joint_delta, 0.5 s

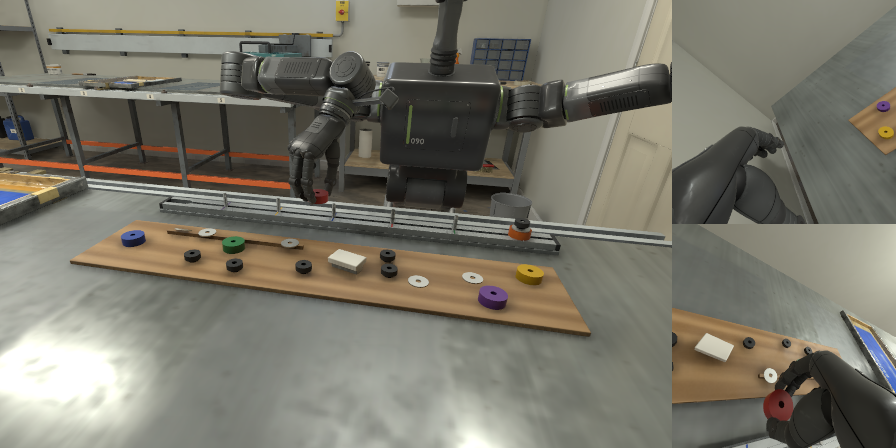R joints 122 47 -95 117 -113 99 -82, 532 -216 86, 0 0 -100, 84 -54 0, 31, tips 15 22 124, 24 68 126, 6 68 125, -10 43 56, -22 42 51. L joints 137 60 -70 85 86 -106 24, 504 383 333, 0 0 -100, -100 0 0, 96, tips 15 12 123, 21 -106 124, 4 -106 125, -13 -107 122, -28 -104 102. Torso joints 132. Base. Camera 1186 -51 337, -89 -17 -42, -20 98 2

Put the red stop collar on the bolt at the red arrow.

R554334470549588524679485t500511498i499495499m500494498r500500500l500500500 L499500500501500501500500 B500500500
